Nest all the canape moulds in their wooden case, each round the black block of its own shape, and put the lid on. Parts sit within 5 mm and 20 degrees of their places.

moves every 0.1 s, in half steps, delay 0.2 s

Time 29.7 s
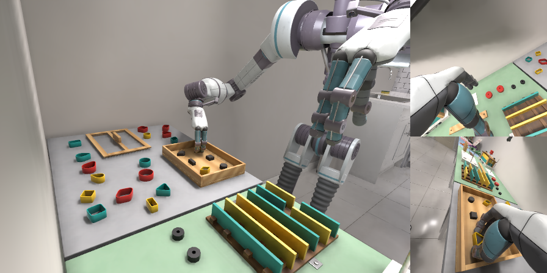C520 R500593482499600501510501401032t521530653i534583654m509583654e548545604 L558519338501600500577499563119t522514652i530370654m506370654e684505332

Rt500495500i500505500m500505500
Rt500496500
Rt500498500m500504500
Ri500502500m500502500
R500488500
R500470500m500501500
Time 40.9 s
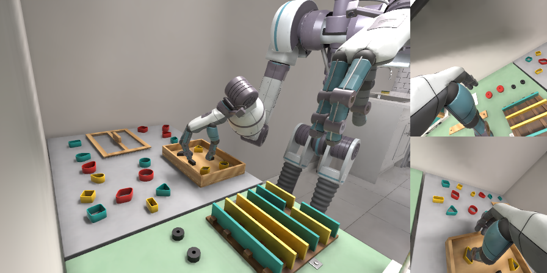C520 R496580428499600503400499508044t521526653i534590655m509591654e563583514 L558519338501600500577499563119t522514652i530370654m506370654e684505332

R401500446498492500500e439474459
R401500446496494501500e439472459
R401500446496492503500e421464474
R401502446498492502500e392450496
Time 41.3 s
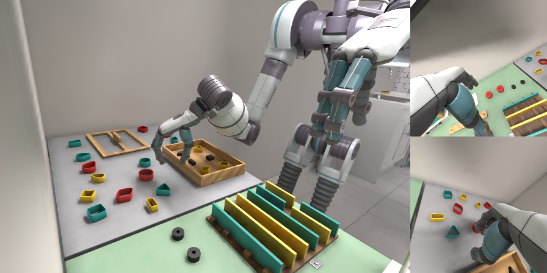C520 R477580418499600503400499503044t521526653i534590655m509591654e553579506 L558519338501600500577499563119t522514652i530370654m506370654e684505332

R399500447498492502500e390442497
R399500449496492501500e409442486
R401502448496492501500e420442480
R401500446496492501500e431442470
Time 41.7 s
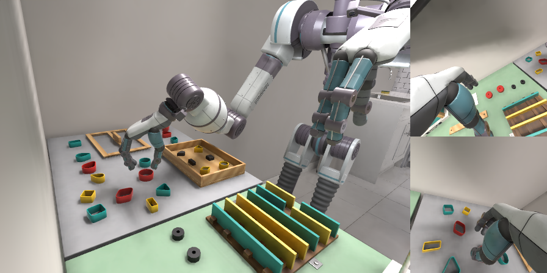C520 R453580404499600502400499496044t521526653i534590655m509591654e528565499 L558519338501600500577500563119t522514652i530370654m506370654e684505332

R403506448496492501500e447446460
R407518449496492501500
R427530461
R460540478496496503500
